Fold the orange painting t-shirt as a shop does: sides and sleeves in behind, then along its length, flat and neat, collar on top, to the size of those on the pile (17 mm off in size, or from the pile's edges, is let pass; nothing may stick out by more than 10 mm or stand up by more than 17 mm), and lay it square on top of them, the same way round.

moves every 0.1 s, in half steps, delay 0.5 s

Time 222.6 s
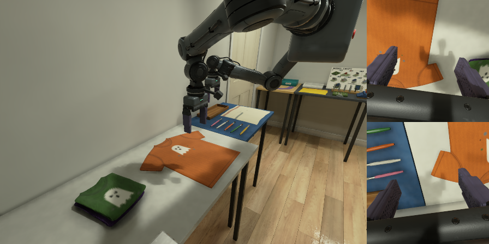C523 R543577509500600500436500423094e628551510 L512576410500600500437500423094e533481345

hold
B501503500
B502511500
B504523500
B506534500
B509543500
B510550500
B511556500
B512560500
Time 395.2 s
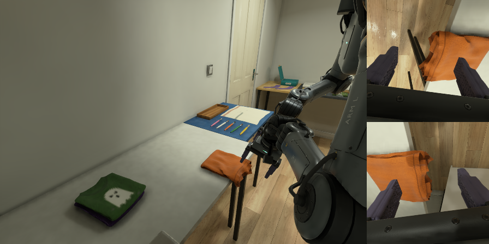C523 R590613422468594508577531444092e683545463 L568613391482595527423470556092e553554290

Le550514511
Le559512512
R496500496500500503500 L500502500500500503500e559508509
R494500490504498507500 L501506499504500507500e538502498
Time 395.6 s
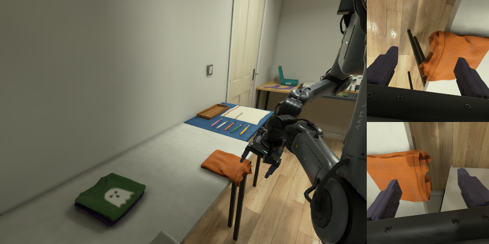C523 R590613422468594508577531444092e683545463 L568613391482595527423470556092e560556291

R500504497508500512500e455466567 L504508499508500512500
R508508503509500513500 L504506499509500513500
R510510502509500513500 L506506500511500512500
R506510497509500513500 L506508500512500513500
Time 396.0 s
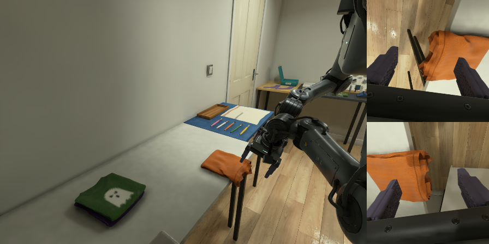C523 R590613422468594508577531444092e683545463 L568613391482595527423469556092e573559293

R504512496510500515500 L506510497512502516500
R507514499513500518500 L509512498513502518500
R506516497516500521500 L508514500514500519500
R504518496516500524500e492544449 L507518499517500522500
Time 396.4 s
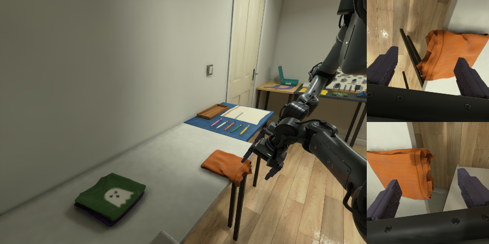C523 R590614421460591513574541446092e674539474 L569614391475591533426460554092e578559292

R504520496517502525500e523546442 L508520500520500522500
R507522496518502527500e533542438 L510522499518500524500
R506522495518500527500e535536440 L507522499520502525500
R504524496520500525500e530532441 L506524500520502525500
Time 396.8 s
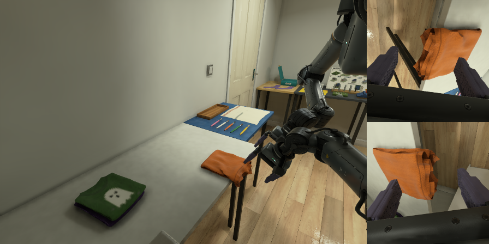C523 R591617421449583520568554451092e660540476 L570617391464583542432446550092e579558288

R502524493517500525500e529530436 L504524502518500524500
R503526495517500525500e529526436 L505524503517500522500e531506520
R503526497517502522500e526522436 L504526502516500524500e537504523
R500526494514500519500e521520436 L504526499514500522500
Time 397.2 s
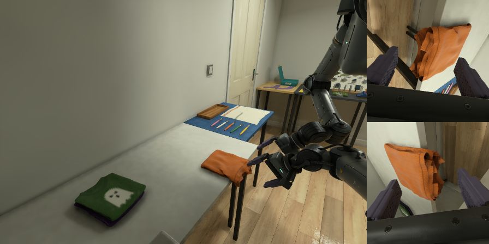C523 R592621420434568530556572460092e662549465 L572621391450569553444428541092e582557287

R500524494513500518500e516518440 L503524500514500519500
R500522497512500519500e511516440 L503522503513500518500
R500522497512500516500e506514441 L503520500510500515500
R499520499510500515500e501512441 L500520500509500513500
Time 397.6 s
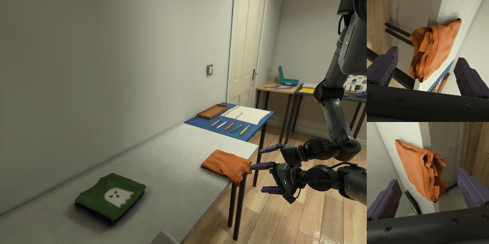C523 R593627419422549539541587471092e669555451 L573627392439550561459414529092e586558289

R499518499509500513500e496510442 L499518501509500513500
R501514499507500507500e497506457 L501512501508500509500
L503506500e519498512
hold
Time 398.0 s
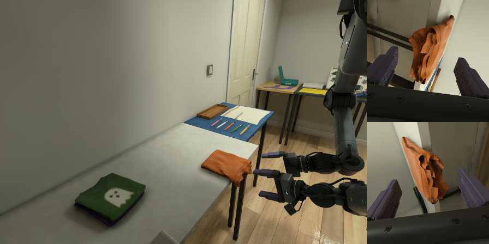C523 R593632418416533543527594480092e672560438 L574632392433533566473406520092e593560297

hold
hold
hold
R494504503 L496506504
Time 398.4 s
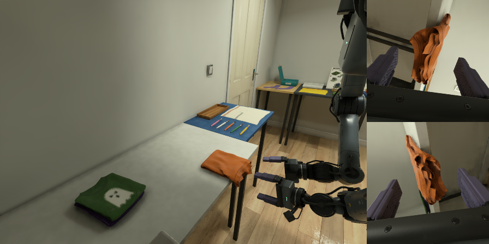C523 R593636418414524545520597486092e672562426 L574635392430523568481403514092e598561306

R490510506501500501500 L491512508
R487514509e495502480 L487514512501500501500
R485514508e497502479 L485516510
R485514510501500501500e491502481 L482516513500500503500
R481514512e486504481 L481514517501500504500
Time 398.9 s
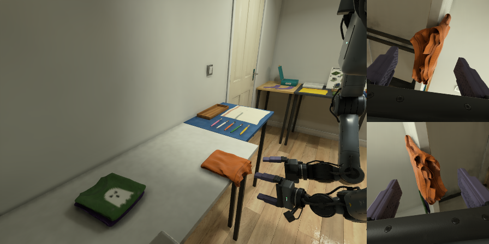C523 R593635418414524545520597486092e672562425 L574635392430524568480403514092e600561305

R478512514501500501500e488504484 L478510517
R476508516500500503500e490504485 L476508518501500501500
R475506514500500503500e491502490 L473506518
R475504517501500501500e491502492 L475502523501500501500
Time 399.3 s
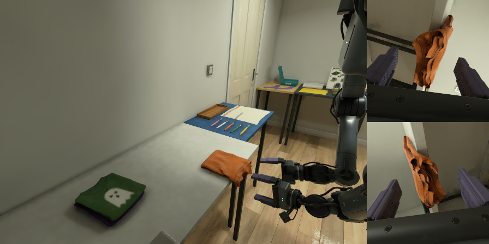C523 R590638419414523545519597487092e670562422 L571639394430523568481403513092e600561310

R473502518e492504497 L473502521
R473502518501500501500e489502499 L473502521501500501500
R475502517501500501500 L473502521
R478500517501500501500 L476502518
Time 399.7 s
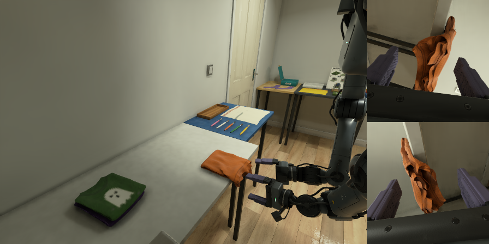C523 R585641422413521545517598488092e668563418 L566641398430520568484402512092e599562318

R479500513 L479500516501500501500
R481500512 L481500514
R484500512501500501500 L482500513
R487500509 L485500510
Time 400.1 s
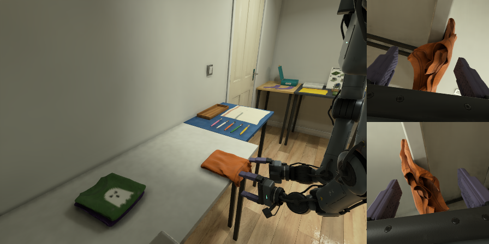C523 R579641426413519545515598489092e665563417 L560641402429519568485402511092e597562323

R491500505 L491502505
hold
hold
hold
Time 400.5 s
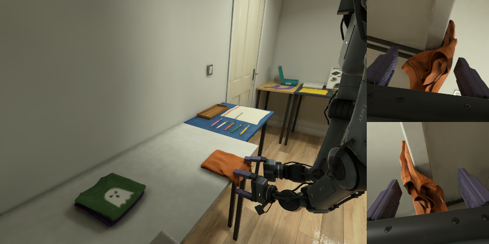C523 R574642430413518546515598489092e662563418 L555642406429517569486402510092e595562327

R501496499500500500492 L501494499500500500492
R503492497500500500482 L503490497500500500482
R504490496 L504490496
R504490496500500500472 L504490496500500500472
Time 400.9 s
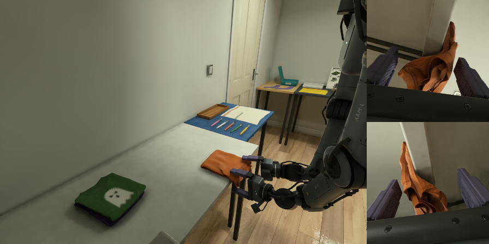C523 R572642431413517546514598490092e660564418 L553642408429518569485402510092e594562328

R504492496 L506490497
R507492496500500500484 L504492496501500501470
R504490496 L504492496
R503490497500500500490 L504490499500500500490
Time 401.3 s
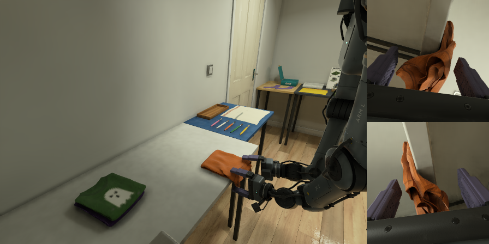C523 R573641431413517546514598490092e662563419 L554641408429518569485402510092e593563325

R503492497 L501490499
R503492500500500500490 L502492496500500500490
R503492500 L501492499
R500492500 L500492500500500500497
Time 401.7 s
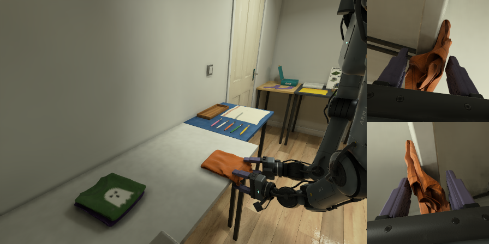C523 R574639430413517546514598490054e664563421 L555639407429517569486402510055e593563322

hold
hold
hold
hold
